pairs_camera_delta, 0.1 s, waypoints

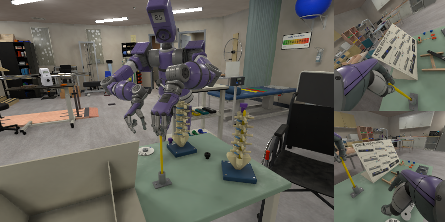R -134 87 866, 41 90 -17, -72 21 -66, 28, tips 15 17 125, 15 76 125, 6 43 74, -10 40 66. L -20 74 637, 2 96 28, 50 -25 83, 0, tips 16 -39 124, 24 -55 125, 6 -52 125, -10 -40 64. Base. Camera 473, -2 -96 -28

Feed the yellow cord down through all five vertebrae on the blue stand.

R: position x=+0 y=+0 z=+0 rotation rx=-0.1 ry=-0.3 rz=+0.0 grip=+1 thumb thumb_x=+0 thumb_y=+0 thumb_z=+0 index index_x=+0 index_y=-1 index_z=+0 middle middle_x=+0 middle_y=+0 middle_z=+0 ring ring_x=+0 ring_y=+1 ring_z=+0 | L: position x=+0 y=-4 z=-1 rotation rx=+0.3 ry=-0.5 rz=+0.4 thumb thumb_x=+0 thumb_y=-6 thumb_z=-2 index index_x=-1 index_y=+2 index_z=+0 middle middle_x=+0 middle_y=+2 middle_z=-1 ring ring_x=+0 ring_y=+0 ring_z=-3 | base forward=+0 left=+0 turn_left=+0.0
